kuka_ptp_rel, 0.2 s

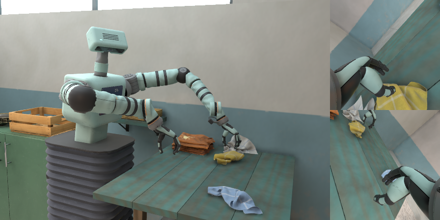R joints 81 69 -79 127 70 -69 84, 463 -137 952, 0 0 -100, 92 40 0, 40, tips 13 13 104, 18 66 105, 4 66 105. L joints 103 55 -123 78 87 -30 67, 642 269 898, -2 -1 -100, -100 2 2, 41, tips 11 -12 103, 20 -66 107, 3 -66 106. Torso joints 247. Base. Camera 919 -1264 1324, -38 91 -16, 92 39 3

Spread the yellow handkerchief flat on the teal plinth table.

R: GRIP(39.8)
L: PTP_REL {A1 -0.05, A2 -0.71, A3 -0.67, A4 -2.60, A5 1.67, A6 -3.23, A7 5.11}
L: GRIP(40.4)
L: SET_index({index_x -0.2, index_y 1.6, index_z -1.0})
